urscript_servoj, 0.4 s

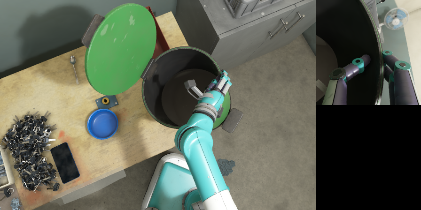R joints -42 -8 100 -77 59 82, 458 148 385, 91 -9 -40, 32 -45 83, 0, tips 0 -4 120, 10 14 125, -10 5 123. Torso joints 402. Camera 197 234 1041, 18 8 -98, 37 -93 0
servoj([-0.7319, -0.1411, 1.7515, -1.3460, 1.0309, 1.4250])
rq_move(255)
set_thumb([0.000, -0.004, 0.120])
set_index([0.010, 0.014, 0.125])
set_middle([-0.010, 0.005, 0.123])
set_torso([0.402])

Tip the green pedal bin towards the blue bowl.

servoj([-0.5222, -0.1341, 1.7461, -0.9473, 0.6730, 1.1720])
set_thumb([0.000, 0.014, 0.109])
set_index([0.010, -0.013, 0.109])
set_middle([-0.010, -0.013, 0.112])
